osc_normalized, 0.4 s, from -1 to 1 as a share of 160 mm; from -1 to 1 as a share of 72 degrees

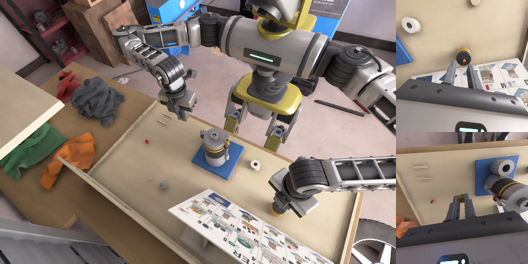R 333 -171 1028, 0 0 -100, -19 98 0, 12. L 403 234 957, 0 0 -100, 40 92 0, 25. Base. Camera 628 167 1586, -40 -38 -83, -55 83 -11

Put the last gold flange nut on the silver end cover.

[0.077, 0.440, 0.201, 0.000, -0.003, 0.188, 1.00, 0.000, 0.000, 0.000, 0.000, 0.000, 0.000, 0.54, 0.000, 0.000, 0.000]
